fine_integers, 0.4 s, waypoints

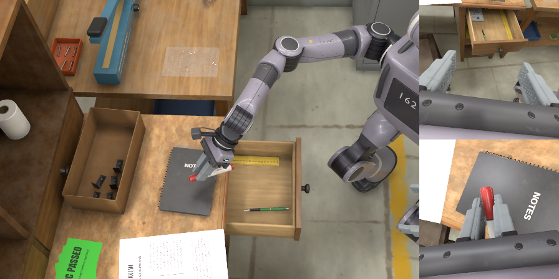R 720 -293 219, 64 -11 -76, -30 -95 -12, 18. L 457 184 382, 32 -76 -57, -89 -44 8, 94. Camera 1053 310 1534, -28 -44 -86, -76 64 -8
71953,-29259,21886,-28990,5179,-10772,1765,45726,18351,38181,20436,-12135,10056,9400

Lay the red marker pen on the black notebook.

74944,-33711,20817,-29574,2752,-11692,37,45732,18355,38172,20432,-12136,10053,9400
